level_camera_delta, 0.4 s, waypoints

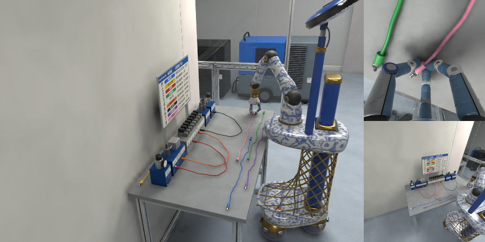R 529 1094 2235, 0 100 -1, -96 1 29, 8, tips 0 -16 146, 8 8 144, -5 7 141. Base. Camera 1928, -3 45 89, 100 7 0

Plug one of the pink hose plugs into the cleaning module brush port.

R498494500500498500498t500523487i480485484m515487487 B500500500
